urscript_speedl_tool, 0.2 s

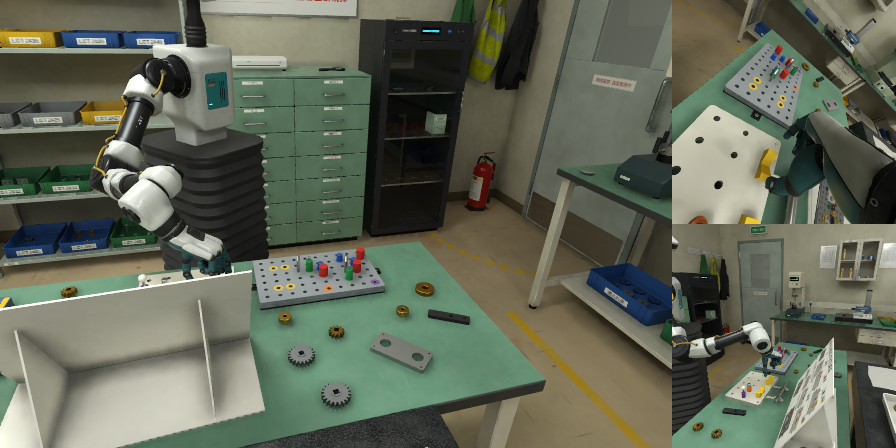R -274 541 796, 0 100 0, 99 0 17, 44, tips 15 6 124, 15 87 126, 6 43 74, -10 40 66, -21 39 59. Base. Camera 624, 1 45 89, 100 -3 0

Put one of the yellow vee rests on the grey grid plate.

speedl(in_tool([-0.011, -0.026, 0.045, -0.02, 0.00, -0.33]), a=5)
rq_move(137)
set_thumb([0.000, 0.000, 0.000])
set_index([0.000, 0.000, 0.000])
set_middle([0.000, 0.000, 0.000])
set_ring([0.000, 0.000, 0.000])
set_little([0.000, 0.000, 0.000])
set_base([0.000, 0.000, 0.00])
